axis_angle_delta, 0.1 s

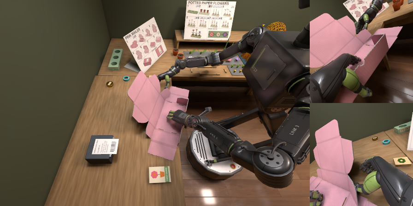R 560 -153 834, 17 83 -54, 98 -22 -3, 45, tips 15 18 124, 21 78 125, 4 79 126, -12 79 122, -27 81 109. L 454 74 789, 0 -20 -98, -69 71 -14, 96, tips 15 8 123, 21 -106 124, 4 -106 125, -13 -107 122, -28 -104 102. Base. Camera 619 548 1533, -2 -63 -77, -100 0 2

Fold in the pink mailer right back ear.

right position: -1.6 1.5 -0.3; rotation: 0.01 0.00 1.00 4.0; gripper: 4.9; thumb: 0.0 -0.3 0.0; index: 0.0 0.0 0.1; middle: 0.0 0.0 0.0; ring: 0.0 0.0 0.0; little: 0.0 0.0 0.0
left position: -0.4 0.4 -1.3; rotation: 0.57 0.81 0.16 3.4; gripper: 8.4; thumb: 0.0 0.0 0.0; index: 0.1 0.1 0.0; middle: -0.2 1.3 0.2; ring: 0.0 0.0 0.0; little: 0.0 0.0 0.0
base: 0.0 0.0 0.0
